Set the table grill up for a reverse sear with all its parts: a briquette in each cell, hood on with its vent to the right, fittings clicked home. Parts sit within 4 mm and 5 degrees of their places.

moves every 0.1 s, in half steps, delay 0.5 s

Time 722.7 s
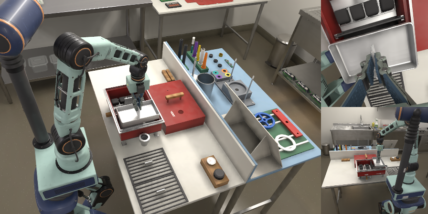C544 R489735485500600500593500537005e445618426

R500540500
R500528500
R500516500
R499510498
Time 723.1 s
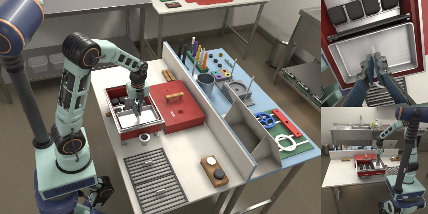C544 R489747485500600500593500537005e451620430

R499506498
hold
hold
R500500500
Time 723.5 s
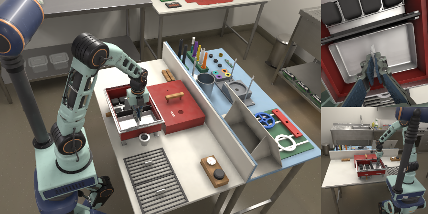C544 R489754485500600500593500537005e455622433

hold
hold
hold
R500500500500500500516
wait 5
